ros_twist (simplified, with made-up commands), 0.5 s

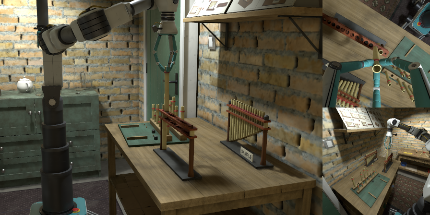R 492 -396 1189, 0 2 -100, -5 100 2, 14, tips 0 -12 199, 11 7 200, -12 8 199. Base. Camera 66 -1854 1333, 26 94 -20, 96 -26 1

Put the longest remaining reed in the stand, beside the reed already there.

twist: {linear: {x: -0.001, y: 0.001, z: -0.015}, angular: {x: 0.00, y: 0.00, z: 0.00}}
gripper: {position: 0.000}
thumb: {thumb_x: 0.000, thumb_y: 0.000, thumb_z: 0.000}
index: {index_x: 0.000, index_y: 0.000, index_z: 0.000}
middle: {middle_x: 0.000, middle_y: 0.000, middle_z: 0.000}
cmd_vel: {linear: {x: 0.000, y: 0.000}, angular: {z: 0.000}}
